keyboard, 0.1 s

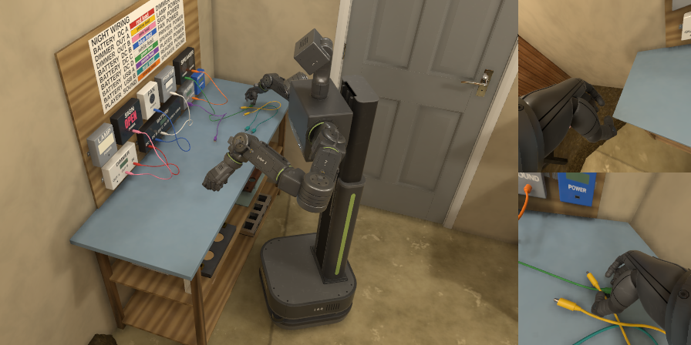R -19 1321 2183, -29 92 -24, -53 5 85, 18, tips 13 17 90, 14 60 92, 6 36 63, -9 34 56, -18 33 50. L -120 1058 1193, -7 99 12, 85 0 52, 12, tips 14 -22 91, 14 -57 91, 5 -36 62, -8 -34 56, -18 -33 50. Base. Camera 2120, 2 64 77, 100 -3 0

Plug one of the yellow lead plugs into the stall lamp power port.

R> a2 w2 x8 thumb -1 -1 -1 index 0 -2 -1 middle -1 0 -1
